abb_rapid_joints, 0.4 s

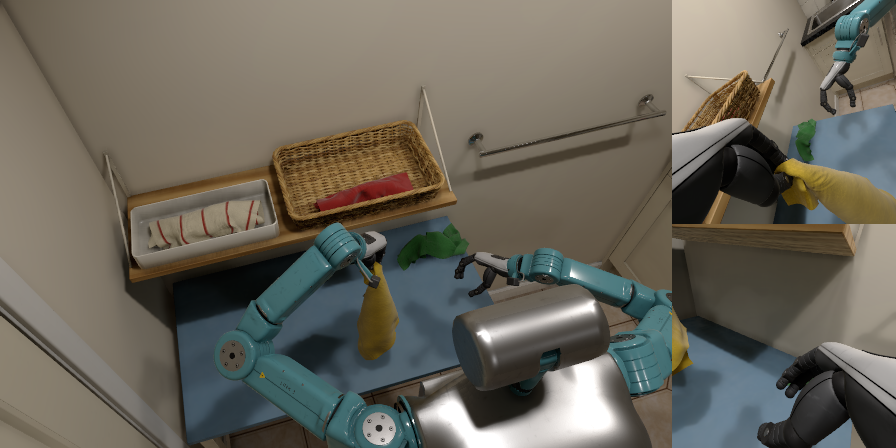R joints 36 58 -44 128 54 -51 59, 427 -136 216, -7 55 -83, 99 17 3, 44, tips 15 17 124, 21 76 125, 4 76 125. L joints 87 45 -50 119 87 -88 21, 425 134 417, 0 1 -100, -65 76 1, 0, tips 12 -51 120, 20 -54 124, 4 -56 124. Torso joints 353. Base. Camera -164 346 1386, 60 -14 -79, -27 -96 -3
T_ROB_R: MoveAbsJ [36.0,57.9,-43.7,127.8,53.5,-51.3,59.2], vmax, fine, tool0;
T_ROB_R: g_MoveTo 43.8;
T_ROB_R: Set_thumb [15.1,17.4,124.4];
T_ROB_R: Set_index [21.3,76.3,125.4];
T_ROB_R: Set_middle [4.0,76.0,125.2];
T_ROB_L: MoveAbsJ [87.4,45.2,-50.4,118.6,87.5,-88.4,21.1], vmax, fine, tool0;
T_ROB_L: g_MoveTo 0.0;
T_ROB_L: Set_thumb [12.1,-50.5,119.7];
T_ROB_L: Set_index [20.1,-53.9,124.0];
T_ROB_L: Set_middle [3.9,-56.4,124.2];
Set_torso [353.2];
Set_base [0.0,0.0,0.0];

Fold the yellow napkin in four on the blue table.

T_ROB_R: MoveAbsJ [29.2,58.6,-43.0,122.4,60.0,-36.4,55.5], vmax, fine, tool0;
T_ROB_R: g_MoveTo 44.3;
T_ROB_R: Set_thumb [15.1,17.5,124.5];
T_ROB_R: Set_index [21.3,76.5,125.4];
T_ROB_R: Set_middle [4.0,75.9,125.3];
T_ROB_L: MoveAbsJ [84.7,45.9,-47.5,114.1,96.5,-88.1,2.1], vmax, fine, tool0;
T_ROB_L: Set_thumb [19.6,-73.4,105.8];
T_ROB_L: Set_index [19.8,-33.0,113.1];
T_ROB_L: Set_middle [5.1,-46.6,119.1];
Set_base [-0.1,0.0,0.0];
